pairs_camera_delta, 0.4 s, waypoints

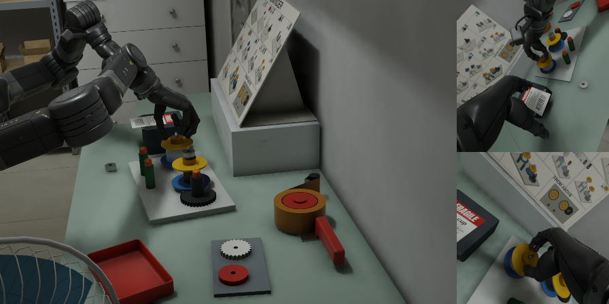R -128 -46 1575, 4 92 40, 96 -15 25, 39, tips 15 20 124, 23 74 125, 6 74 125, -10 40 66, -21 39 59. L -281 -156 1694, 5 92 40, -91 -13 39, 96, tips 15 12 123, 21 -106 124, 4 -106 125, -13 -107 122, -28 -104 102. Base. Camera 1537, -4 -92 -40

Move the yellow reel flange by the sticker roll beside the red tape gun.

R: position x=+0 y=+7 z=+3 rotation rx=-0.1 ry=+0.0 rz=+0.0 grip=-13 thumb thumb_x=+0 thumb_y=+6 thumb_z=+0 index index_x=+0 index_y=-7 index_z=+0 middle middle_x=+1 middle_y=-8 middle_z=-1 ring ring_x=+0 ring_y=+0 ring_z=-1 little little_x=+0 little_y=-1 little_z=+0 | L: position x=+0 y=+0 z=+0 | base forward=+0 left=+0 turn_left=+0.0
